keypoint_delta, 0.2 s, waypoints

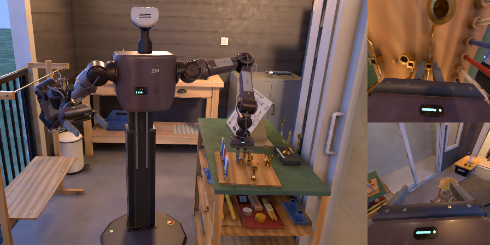R -313 401 1063, 73 34 -59, -62 -3 -78, 110. L 313 695 1465, 1 100 0, -100 1 3, 19. Base. Camera 725, 1 33 95, 100 -4 0

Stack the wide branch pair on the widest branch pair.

R500500500 L504474501520499499482500501 B500500500
